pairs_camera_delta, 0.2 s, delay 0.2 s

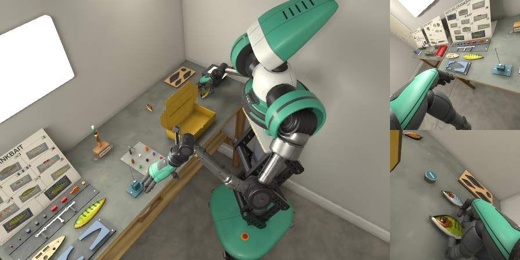R 65 -234 1878, 4 69 73, -85 -36 39, 30, tips 16 16 107, 16 78 107, 6 44 74, -10 40 66, -22 39 60. L -124 190 1128, 4 68 73, 97 -19 13, 96, tips 15 12 123, 21 -106 124, 4 -106 125, -13 -107 122, -28 -104 102. Base. Camera 1230, -4 -68 -73

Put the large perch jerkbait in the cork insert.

R: position x=+0 y=+7 z=+7 rotation rx=+0.0 ry=-0.6 rz=-0.7 grip=+1 thumb thumb_x=+0 thumb_y=+0 thumb_z=+0 index index_x=+0 index_y=+0 index_z=+0 middle middle_x=+0 middle_y=+0 middle_z=+0 ring ring_x=+0 ring_y=+0 ring_z=+0 little little_x=+0 little_y=+0 little_z=+0 | L: position x=+0 y=+0 z=+0 | base forward=+0 left=+0 turn_left=+0.0
